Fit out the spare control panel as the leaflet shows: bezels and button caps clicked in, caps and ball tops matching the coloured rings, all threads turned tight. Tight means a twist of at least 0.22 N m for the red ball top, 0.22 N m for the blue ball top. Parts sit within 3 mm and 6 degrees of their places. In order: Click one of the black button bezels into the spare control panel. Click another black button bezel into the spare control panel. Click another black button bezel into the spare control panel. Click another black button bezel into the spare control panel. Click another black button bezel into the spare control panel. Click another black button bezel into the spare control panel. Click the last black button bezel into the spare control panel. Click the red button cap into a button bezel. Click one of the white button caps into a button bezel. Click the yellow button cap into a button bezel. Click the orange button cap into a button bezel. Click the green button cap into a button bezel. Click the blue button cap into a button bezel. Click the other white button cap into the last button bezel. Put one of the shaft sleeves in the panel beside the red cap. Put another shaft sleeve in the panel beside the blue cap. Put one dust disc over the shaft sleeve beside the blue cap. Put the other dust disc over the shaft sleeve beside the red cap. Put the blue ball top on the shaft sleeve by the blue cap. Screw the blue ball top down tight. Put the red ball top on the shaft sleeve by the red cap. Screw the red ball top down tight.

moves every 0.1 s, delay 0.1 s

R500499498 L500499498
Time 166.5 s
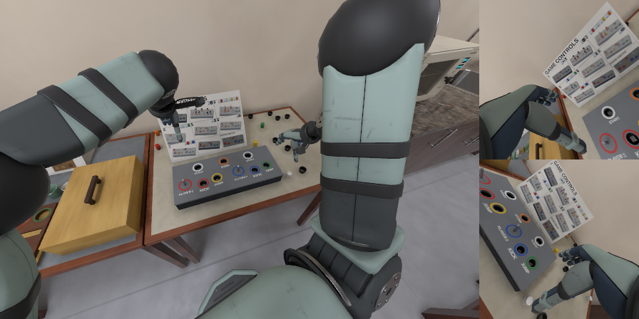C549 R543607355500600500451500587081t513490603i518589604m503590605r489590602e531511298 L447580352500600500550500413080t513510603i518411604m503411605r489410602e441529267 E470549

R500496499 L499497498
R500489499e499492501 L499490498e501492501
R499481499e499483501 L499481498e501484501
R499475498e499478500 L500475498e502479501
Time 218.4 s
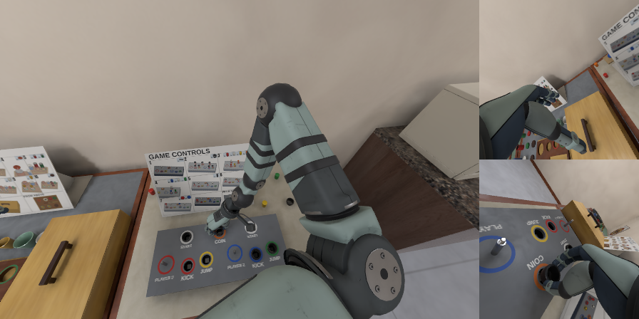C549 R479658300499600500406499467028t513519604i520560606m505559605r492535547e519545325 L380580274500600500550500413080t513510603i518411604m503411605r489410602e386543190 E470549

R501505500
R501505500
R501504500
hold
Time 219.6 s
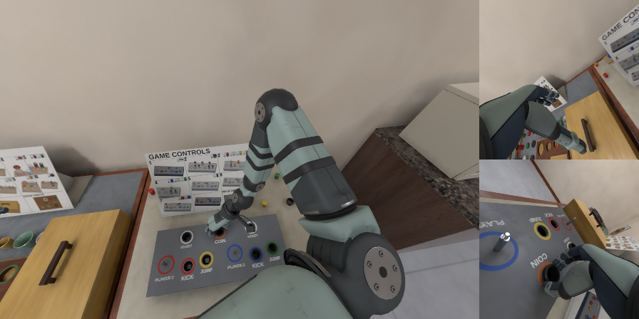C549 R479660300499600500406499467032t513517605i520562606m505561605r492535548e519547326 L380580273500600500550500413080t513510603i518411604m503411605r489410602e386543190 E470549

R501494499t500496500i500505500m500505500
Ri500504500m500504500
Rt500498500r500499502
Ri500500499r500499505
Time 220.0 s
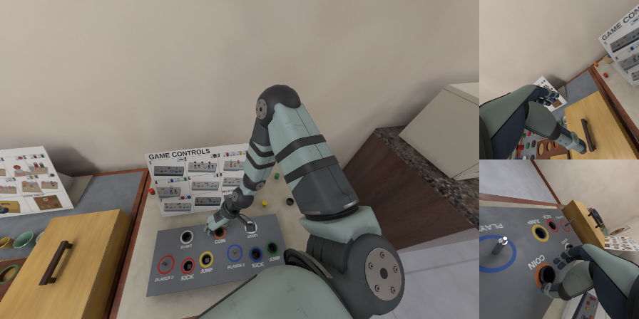C549 R479658300499600500406499467040t513513605i520566606m505565605r492535548e519545325 L380580274500600500550501413080t513510603i518411604m503411605r489410602e386543190 E470549

Rt499503500i500497500m500498500r500499507
R501499499t499507500i500494500m500494500
R501498499t500510500i500491500m500491500
Rt500510500i500489500m500490500
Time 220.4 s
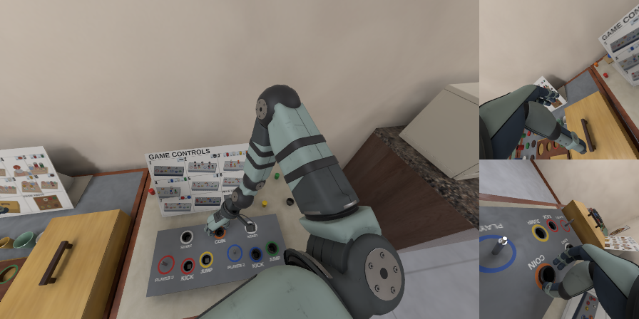C549 R479658300499600500406499467029t512519605i520560605m505560605r492534555e519545325 L380580273500600500550500413080t513510603i518411604m503411605r489410602e386543190 E470549

Rt501510498i499495499m500495499
Rt500499500i500499500m500499500
R501501500t500501500i500498500m500498500
Rt500507498i500495499m500495499
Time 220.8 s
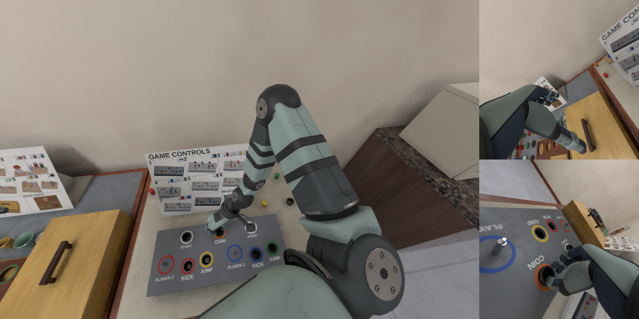C549 R479658300499600500406499467018t513524604i520555605m505555605r492534555e519545325 L380580274500600500550500413080t513510603i518411604m503411605r489410602e386543190 E470549

Rt502524491i498487496m499488495r500500498
R502500500t500500501i500499500m500499500r500500501
Rt501505498i500497499m500497499r500500499
Rt499488504i501505502m501506503r500500501
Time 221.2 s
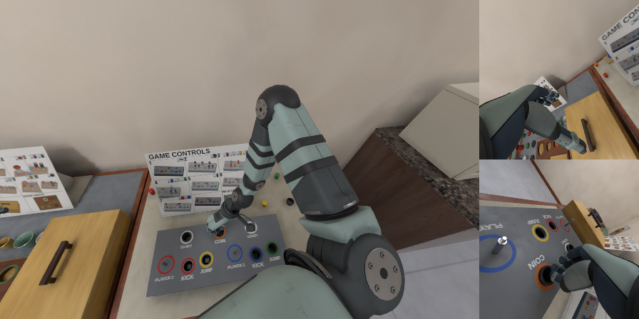C549 R479658300499600500406499467002t513534602i519549604m505549604r492534555e519545325 L380580274500600500550500413080t513510603i518411604m503411605r489410602e386543190 E470549

R501501499r500500501
R501502499
R501502500
R501505500i500501500
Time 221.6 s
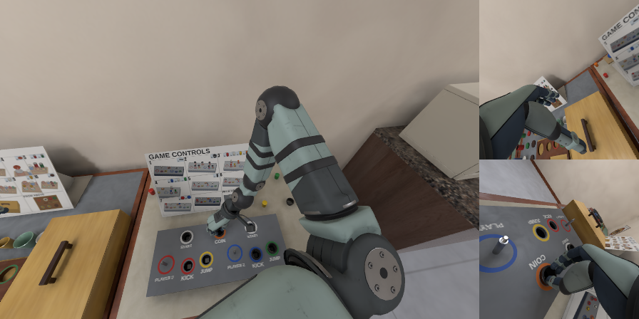C549 R479659300499600500406499467013t512527604i520552605m506553605r492534556e519546326 L380580274500600500550500413080t513510603i518411604m503411605r489410602e386543190 E470549

R501509500
R502508500
hold
hold
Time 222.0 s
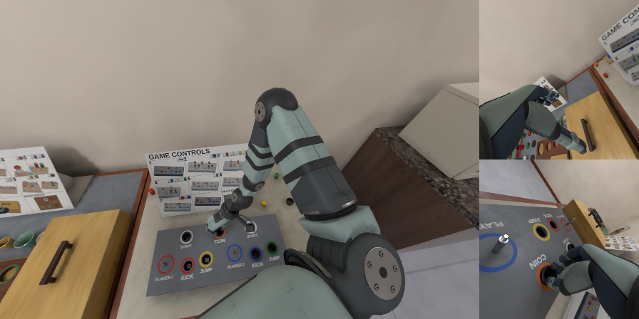C549 R479660300499600500406499467014t512526604i520552605m506553605r492534556e518547326 L380580274500600501550501413080t513510603i518411604m503411605r489410602e386543190 E470549

hold
Rt501500500m499500500
hold
R502506500t501498501i500504501m499503501
R503500500t502494501i500508501m500507501
R506492503500502500500t502489500i500513500m500512500
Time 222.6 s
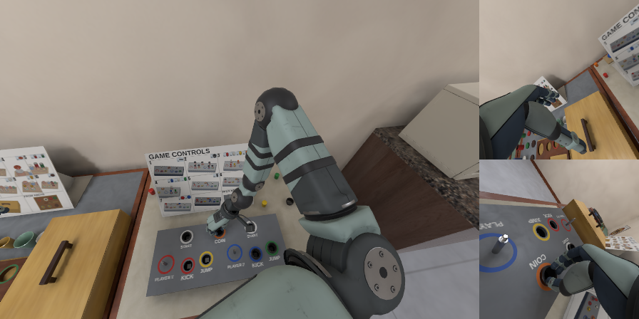C549 R479659300499600500406500467014t512526604i520553605m505553605r492534556e519546326 L380580274500600500550501413080t513510603i518411604m503411605r489410602e386543190 E470549

R518485513500507500500t501485500i500517499m500516499
R532482524500512500500t499489500i500511500
R541486530500515500500i500505500m501505500
R542492532500515500500t499498500i500499500
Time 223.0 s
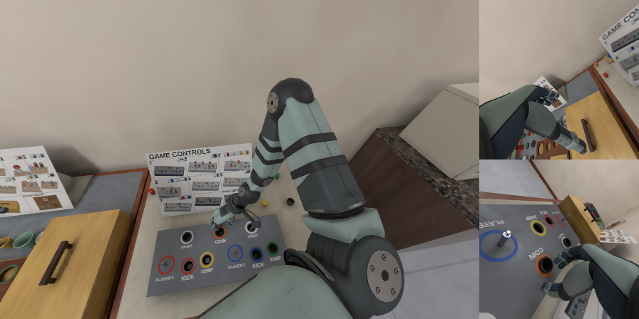C549 R488654307500600500402500479045t513512605i520570605m505569605r492534556e533540326 L380580274500600500550500413080t513510603i518411604m503411605r489410602e387543190 E470549

R541496533500515500500
R541498535500516500500i500499500m500499500
R541499534500515500500
R542499534500515500500
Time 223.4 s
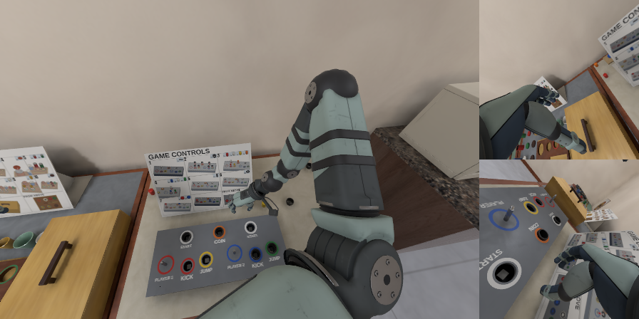C549 R505652321500600500400500501045t513511605i520568605m506568605r492534556e550538326 L380580274500600500550500413080t513510603i518411604m503411605r489410602e386543190 E470549

R541500534501515500500
R541502534500515500500
R540502534500515500500
R540502535500515500500
